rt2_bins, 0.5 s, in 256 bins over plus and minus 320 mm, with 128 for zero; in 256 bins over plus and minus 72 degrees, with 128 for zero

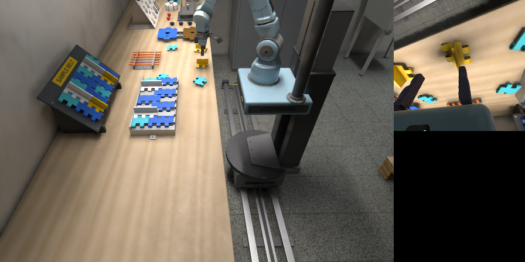R 381 -126 85, 0 0 -100, 10 99 0, 72. Base. Camera 407 1194 738, 1 -73 -68, -100 0 -1

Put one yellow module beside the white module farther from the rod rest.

0 128 128 125 129 128 128 0 128 128 128
